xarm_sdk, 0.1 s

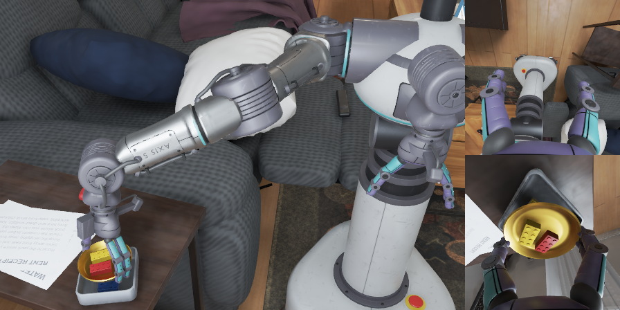R 398 -479 676, 18 -9 -98, 45 89 0, 75, tips 0 -44 96, 8 42 97, -8 43 96. L 325 -44 826, 0 0 -100, 0 -100 0, 83, tips 0 50 96, 8 -49 97, -8 -49 97. Camera 836 -176 1260, -77 -17 -61, -20 98 -1
right.set_servo_cartesian([398.4, -479.1, 676.4, -179.8, 11.7, 153.2])
right.set_gripper_position(771)
right.move_thumb(0.0, -44.4, 96.2)
right.move_index(7.6, 42.2, 96.8)
right.move_middle(-7.6, 42.6, 96.4)
left.set_servo_cartesian([325.1, -44.4, 825.7, -179.8, 0.0, 0.1])
left.set_gripper_position(850)
left.move_thumb(0.0, 50.0, 96.0)
left.move_index(7.6, -49.3, 96.7)
left.move_middle(-7.6, -49.3, 96.7)

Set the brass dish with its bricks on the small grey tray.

right.set_servo_cartesian([398.5, -479.4, 674.5, -180.1, 11.7, 153.1])
right.set_gripper_position(621)
right.move_thumb(0.0, -27.8, 98.5)
right.move_index(7.6, 29.2, 98.8)
right.move_middle(-7.6, 28.5, 98.4)
left.set_servo_cartesian([325.1, -44.4, 825.7, -179.9, 0.0, 0.1])
